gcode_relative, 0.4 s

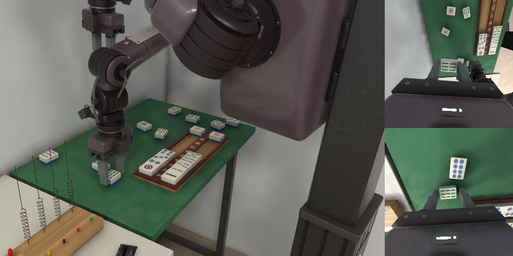R 403 147 21, 0 0 -100, 17 -98 0, 52. L 548 39 268, 0 0 -100, -100 0 0, 39. Base. Camera -237 686 568, 53 -72 -44, -78 -62 6

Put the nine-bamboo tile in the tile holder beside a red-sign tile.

T1 G91 G1 X0.0 Y0.0 Z0.0 A0.0 B0.0 C0.0 S29.8
T2 G91 G1 X0.0 Y0.0 Z0.0 A0.0 B0.0 C0.0 S29.8
